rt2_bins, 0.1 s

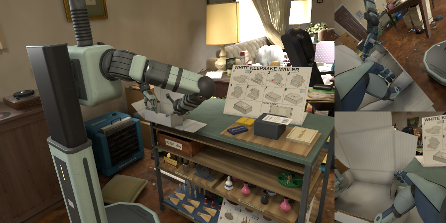R 478 -77 780, 8 79 -61, 99 -15 -6, 81, tips 14 -30 90, 24 109 91, 3 109 92, -11 109 89. L 462 119 774, -18 2 -98, -1 100 2, 22, tips 12 -21 105, 18 -56 105, 4 -55 105, -11 -55 102. Base. Camera -503 -949 1283, 68 65 -35, 66 -74 -9

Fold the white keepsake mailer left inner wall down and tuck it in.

0 128 128 128 128 128 128 0 127 128 128 128 128 128 128 128 128 128 128 128 127 129 135 128 124 129 194 128 128 128 128 128 128 128 128 128 128 128 128 128 128 128
